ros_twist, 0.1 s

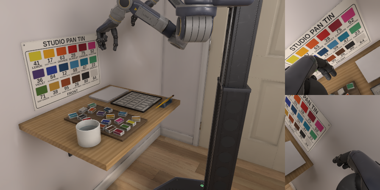R 366 -383 409, 0 0 -100, 100 0 0, 96, tips 15 -12 123, 21 106 124, 4 106 125, -13 107 122, -28 104 102. L 465 -28 323, -1 0 -100, -95 31 1, 49, tips 15 -13 124, 24 -77 125, 6 -78 125, -10 -40 66, -21 -39 59. Base. Camera 117 965 495, 17 -91 -37, -98 -18 0

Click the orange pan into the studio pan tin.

right_twist: {linear: {x: 0.000, y: -0.003, z: -0.001}, angular: {x: 0.00, y: 0.00, z: 0.00}}
right_gripper: {position: 0.096}
right_thumb: {thumb_x: 0.000, thumb_y: 0.000, thumb_z: 0.000}
right_index: {index_x: 0.000, index_y: 0.000, index_z: 0.000}
right_middle: {middle_x: 0.000, middle_y: 0.000, middle_z: 0.000}
right_ring: {ring_x: 0.000, ring_y: 0.000, ring_z: 0.000}
right_little: {little_x: 0.000, little_y: 0.000, little_z: 0.000}
left_twist: {linear: {x: 0.069, y: 0.064, z: -0.189}, angular: {x: -0.01, y: -0.02, z: -0.50}}
left_gripper: {position: 0.045}
left_thumb: {thumb_x: 0.000, thumb_y: 0.000, thumb_z: 0.000}
left_index: {index_x: 0.000, index_y: 0.000, index_z: 0.000}
left_middle: {middle_x: 0.000, middle_y: 0.000, middle_z: 0.000}
left_ring: {ring_x: 0.000, ring_y: 0.000, ring_z: 0.000}
left_little: {little_x: 0.000, little_y: 0.000, little_z: 0.000}
cmd_vel: {linear: {x: 0.000, y: 0.000}, angular: {z: 0.00}}
